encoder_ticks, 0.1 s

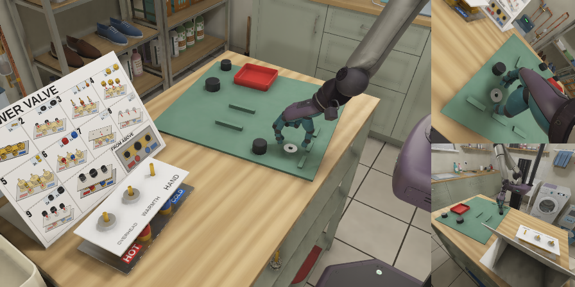R joints 45 45 51 136 34 -29 -65, 423 49 908, 0 0 -100, 97 26 0, 50, tips 15 14 125, 24 79 126, 6 79 125, -10 40 66, -21 39 60. Torso joints 742. Base. Camera 117 830 1577, 45 -62 -64, -81 -59 0
2564,2563,2623,3600,2430,1716,1304,50,15,14,125,24,79,126,6,79,125,-10,40,66,-21,39,60,742,0,0,2048

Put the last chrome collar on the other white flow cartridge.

2561,2586,2616,3598,2415,1699,1306,50,15,14,125,24,79,126,6,79,125,-10,40,65,-21,39,60,742,0,0,2048
